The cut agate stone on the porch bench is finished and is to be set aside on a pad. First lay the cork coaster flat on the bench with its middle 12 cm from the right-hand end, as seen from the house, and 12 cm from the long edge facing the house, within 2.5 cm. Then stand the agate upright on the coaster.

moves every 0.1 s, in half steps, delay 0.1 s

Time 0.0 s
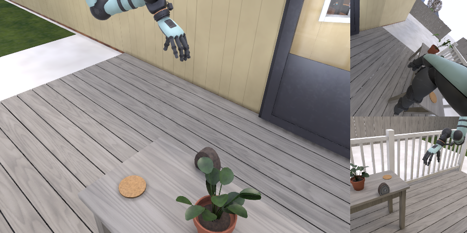C537 R505614510500600500573500432096t515488623i526605624m505606625r484606622l460602603e424585559

hold
R494498488t500503501i500497501m500496500r500496500l501497501
R488496471500502500500t500507501i499493501m500493500r501493500l501495503
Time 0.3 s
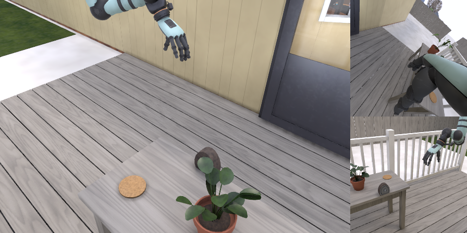C537 R505614510500600500573500432096t515488623i526605624m505606625r484606622l460602603e424585559

R478494450500504500500t500510501i499490501m500490500r501490500l502493503
R472490434500506500500t500511500i499490500m500489500r501490500l501494503
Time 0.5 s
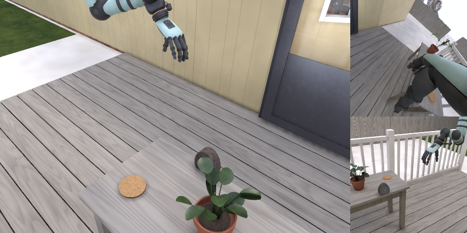C537 R503613506500600500572500431093t515493624i525600626m505601625r484601622l461598605e424585558

R467488419500508500500t500511500i499490500m500489500r501489500l501495502
R463486408500508500500t500507500i499490500m500489500r501490500l501495502
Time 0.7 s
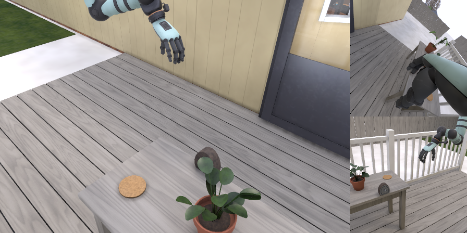C537 R500612498500600500571500429079t515500624i525593626m505594625r485594622l462594607e423585556

R460486405500508500500t500513500i500494500m500496500r501494500l501493502
R461486407498508500500t500502500i500501500r500499500l501494502
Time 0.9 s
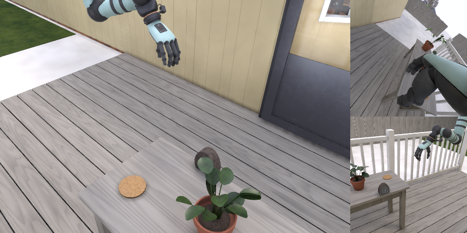C537 R495610487500600500568501427068t515505624i524587626m505588625r486588622l463591608e422585552

R466486414498508500500t500502500i500500499m500498500r500499500
R469488427498506498500i500499500
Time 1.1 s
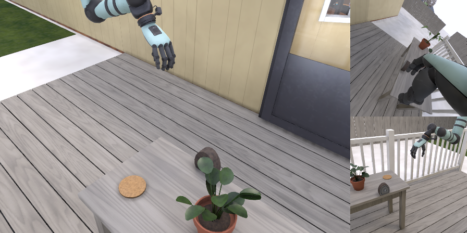C537 R491609477500600500566500425064t515509624i524588626m505588625r486587622l464587609e421585549

R473490437498504498500l500499500
R472492440500506500500r500499500
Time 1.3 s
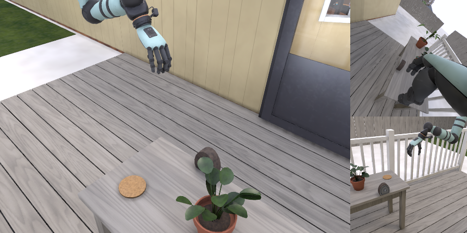C537 R488608469500600500565500424063t515508624i524586625m505586625r486586622l464586610e419584546

R476488441
R478488442498504498500
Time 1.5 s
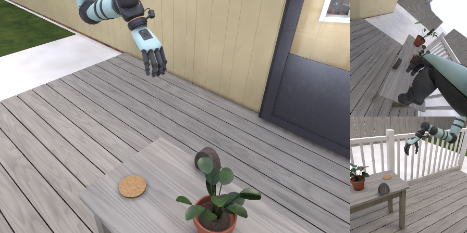C537 R485607463499600500563500422062t515508624i524586626m505585625r486586622l464586610e417584542

R471492436498506498500
R468490423500506498500
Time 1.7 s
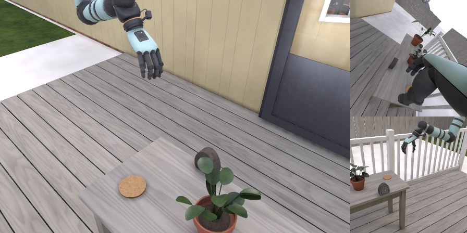C537 R482606456500600499561500421062t515508624i524586626m505585625r486586622l464586610e416583538

R465486410500506498500
R460486403500508498500
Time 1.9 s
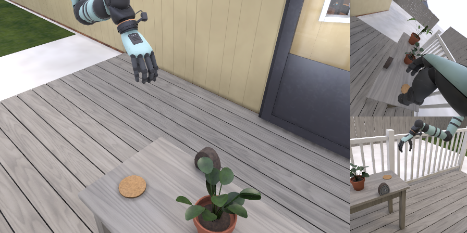C537 R478604447500600499559500419062t515508624i524586626m505585625r486586622l464586610e415581532

R462486403500508500500
R460484403500508500500
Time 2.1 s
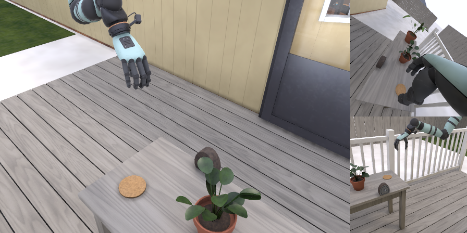C537 R474603436500600500556500417062t515508624i524586626m505585625r486586622l464586610e415578524

R460484403500508500500
R458486402498508500500
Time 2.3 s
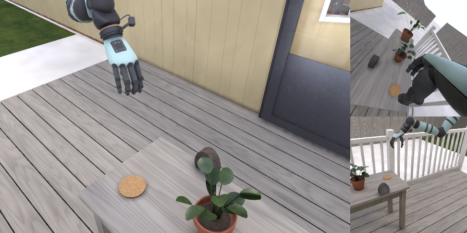C537 R469601425500600500554500416062t515508624i524586626m505585625r486586622l464586610e415573516

R460486405498508500500
R461486409498508500500
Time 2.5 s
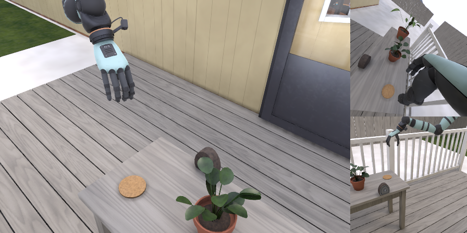C537 R465600414500600500551500414062t515508624i524586626m505585625r486586622l464586610e414568509

R466486416498506500500
R470488432498506500500
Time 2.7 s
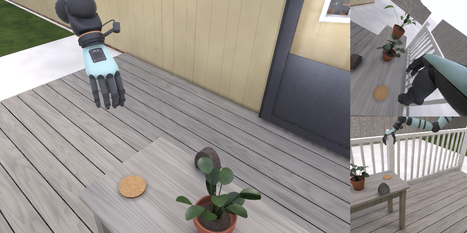C537 R460598404501600500549499413062t515508624i524586626m505585625r486586622l464586610e414563502

R477490446
R484494462500504502500
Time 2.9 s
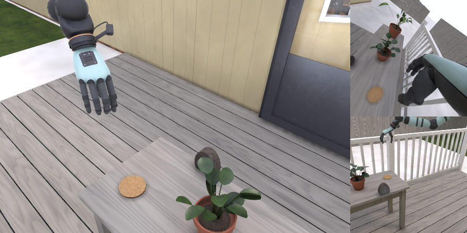C537 R457597397501600500547499412062t515508624i524586626m505585625r486586622l464586610e413557497

R491496475
R498498491
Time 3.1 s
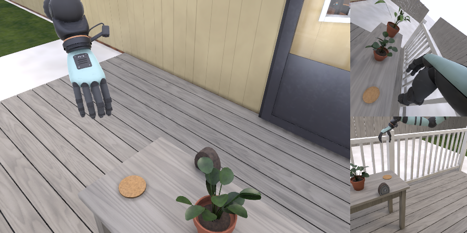C537 R456597393500600500546500411062t515508624i524586626m505585625r486586622l464586610e413553493

R498502500498500500500
hold
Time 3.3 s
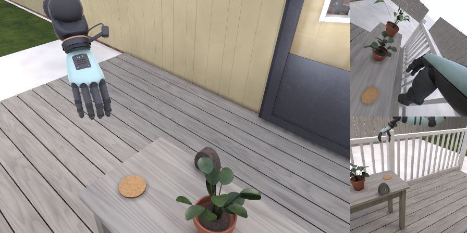C537 R455596392500600500546500411062t515508624i524586626m505585625r486586622l464586610e413552492

R500500500
hold
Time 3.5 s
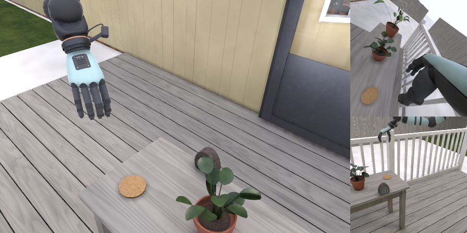C537 R455597392500600499546499411062t515508624i524586626m505585625r486586622l464586610e413553493

R500506500
R500514500e500512500
R502522500e500524500
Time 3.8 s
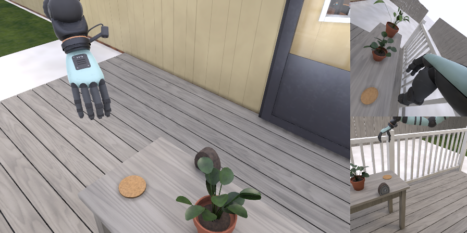C537 R455597392500600499546499411062t515508624i524586626m505585625r486586622l464586610e413553493

R500528500e500532500
R500534500e500536500
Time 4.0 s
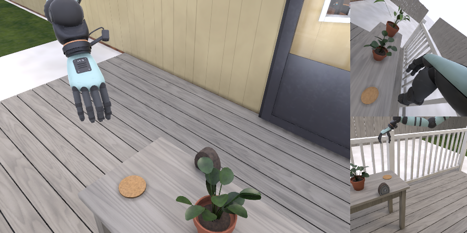C537 R455600392500600499546499411062t515508624i524586626m505585625r486586622l464586610e413555493

R500542500e500540500
R500548500e500542500
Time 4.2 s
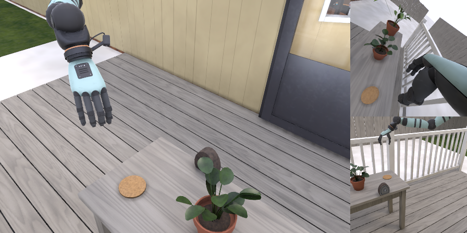C537 R455603392500600499546499411062t515508624i524586626m505585625r486586622l464586610e413559493

R500550500e500542502
R500546500e500540502
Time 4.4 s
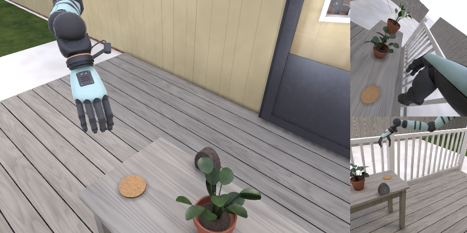C537 R455609392500600499546499411062t515508624i524586626m505585625r486586622l464586610e413564493

R500536500e500538500
R500536500e500540500
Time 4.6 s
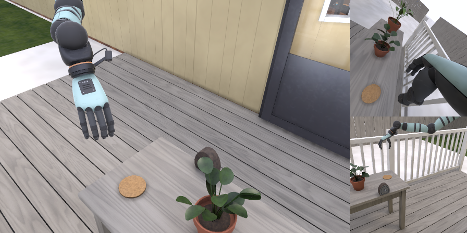C537 R455614392500600499546499411062t515508624i524586626m505585625r486586622l464586610e413568493

R500538500e500540500
R500542500e500540500
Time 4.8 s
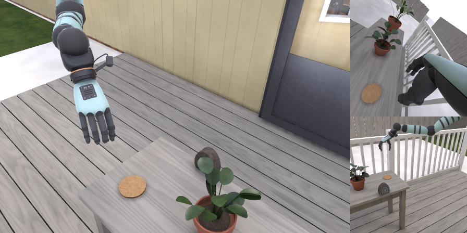C537 R455618392500600499546499411062t515508624i524586626m505585625r486586622l464586610e413573493

R500538500e500540500
R500540500e500540500
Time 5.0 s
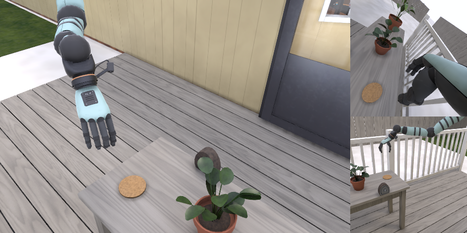C537 R455623392500600499546499411062t515508624i524586626m505585625r486586622l464586610e413577493

R500540500e500540500
R500538500e500540500
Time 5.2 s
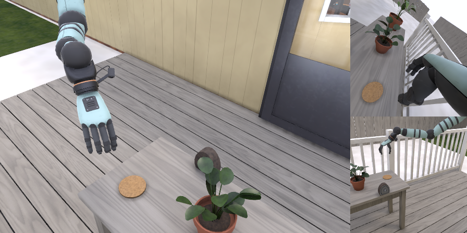C537 R455627392500600499546499411062t515508624i524586626m505585625r486586622l464586610e413582493

R500540500e500540500
R500540500e500540500
